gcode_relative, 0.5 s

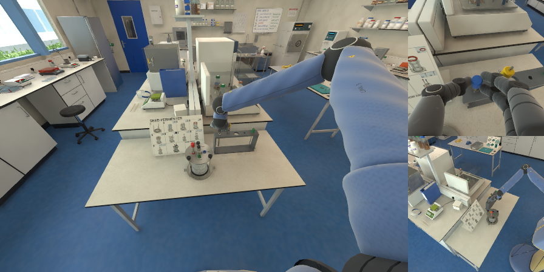R 914 -223 1051, 69 -20 -70, -28 -96 0, 15, tips 0 -19 176, 15 18 178, -15 19 177. Base. Camera 142 -16 1640, 76 -9 -65, -12 -99 0

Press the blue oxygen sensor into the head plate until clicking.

G91 G1 X-0.2 Y0.0 Z77.1 A0.0 B0.0 C0.0 S0.3
